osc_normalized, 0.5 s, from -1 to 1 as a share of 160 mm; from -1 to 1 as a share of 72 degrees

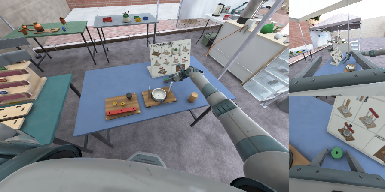R 846 -99 25, 41 54 -73, 80 -61 0, 76. L 371 438 515, 76 -65 -7, -65 -76 5, 128. Base. Camera 129 14 663, 60 9 -79, 16 -99 0

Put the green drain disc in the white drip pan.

[0.009, 0.010, -0.019, 0.000, 0.000, 0.000, -0.19, 0.000, 0.000, 0.000, 0.000, 0.000, 0.000, -1.00, 0.000, 0.000, 0.000]
